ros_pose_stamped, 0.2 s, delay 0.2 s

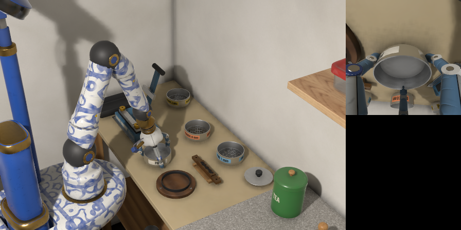R 419 42 29, 27 3 -96, 38 91 14, 105, tips 0 -63 148, 52 30 148, -51 29 148. Base. Camera -570 -1270 1333, 52 64 -56, 77 -64 -1
pose: {position: {x: 0.4191, y: 0.0415, z: 0.0294}, orientation: {x: 0.203, y: 0.969, z: 0.043, w: 0.131}}
gripper: {position: 0.1048}
thumb: {thumb_x: 0.0000, thumb_y: -0.0631, thumb_z: 0.1478}
index: {index_x: 0.0516, index_y: 0.0299, index_z: 0.1479}
middle: {middle_x: -0.0506, middle_y: 0.0294, middle_z: 0.1477}
base: {forward: 0.0000, left: 0.0000, turn_left: 0.000}

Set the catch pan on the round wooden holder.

pose: {position: {x: 0.4186, y: 0.0400, z: 0.0342}, orientation: {x: 0.203, y: 0.969, z: 0.044, w: 0.132}}
gripper: {position: 0.0895}
thumb: {thumb_x: 0.0000, thumb_y: -0.0261, thumb_z: 0.1420}
index: {index_x: 0.0095, index_y: 0.0056, index_z: 0.1375}
middle: {middle_x: -0.0099, middle_y: 0.0045, middle_z: 0.1363}
